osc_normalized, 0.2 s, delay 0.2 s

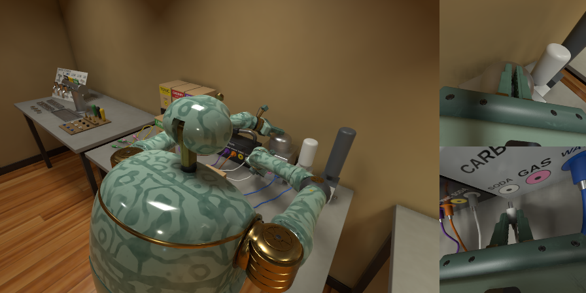R 657 59 63, 55 27 -79, -1 -95 -32, 16. L 790 14 253, 67 -67 -33, -71 -71 0, 6. Base. Camera -185 -298 732, 70 49 -51, 59 -80 4

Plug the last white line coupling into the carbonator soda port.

[0.044, -0.001, 0.004, 0.000, 0.000, 0.000, 0.99, -0.006, 0.001, -0.021, 0.000, 0.000, 0.000, 0.85, 0.000, 0.000, 0.000]
